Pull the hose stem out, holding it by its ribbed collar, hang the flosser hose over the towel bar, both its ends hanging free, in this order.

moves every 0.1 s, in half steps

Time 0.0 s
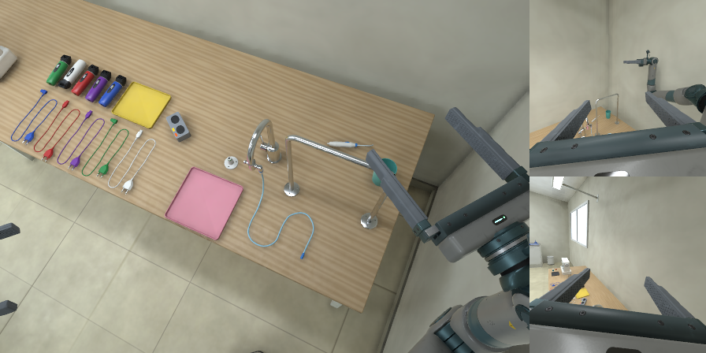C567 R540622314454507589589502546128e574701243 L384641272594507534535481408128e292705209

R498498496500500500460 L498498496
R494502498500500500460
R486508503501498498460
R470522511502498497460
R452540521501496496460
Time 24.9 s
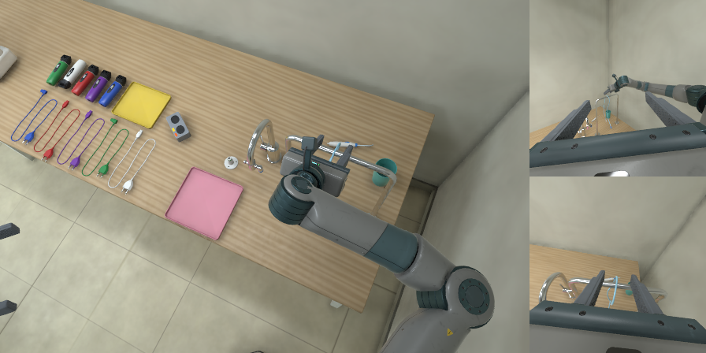C567 R521694348537560571590497456060e567680260 L383641272594507534535481408128e292705208

R461396471506482502500
R455398470508478503500
R458414473506478502500
R467434480506484502500
R476456486504488501500
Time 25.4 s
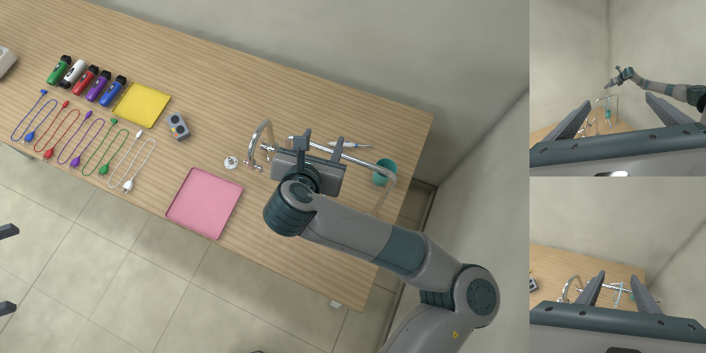C567 R514677344527557577594500467060e567674261 L383641272594507534535481408128e292705208

R487474491
hold
hold
hold
hold
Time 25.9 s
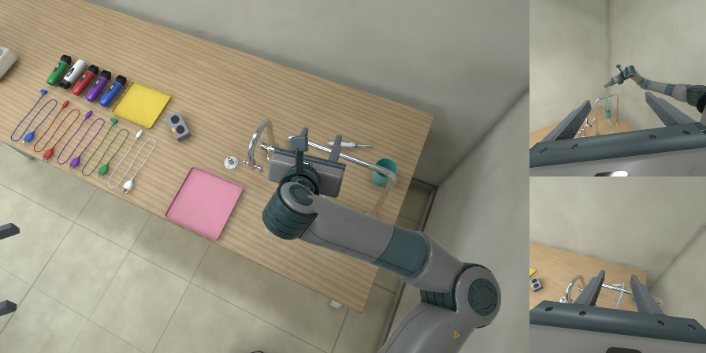C567 R513675343525557578595500469060e567673261 L383641272594507534535481408128e292705208

hold
hold
hold
hold
hold
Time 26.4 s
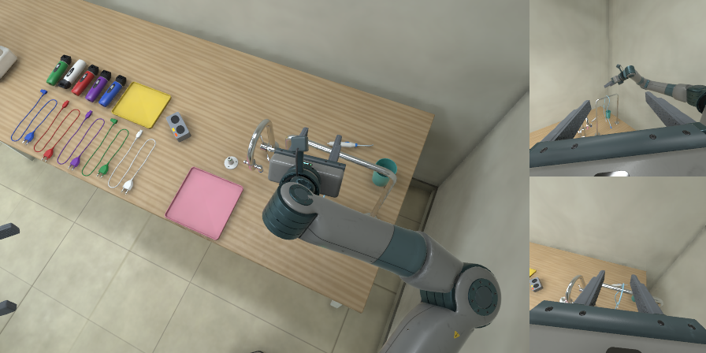C567 R513675343525557578595500469060e567673261 L383641272594507534535481408128e292705208

done
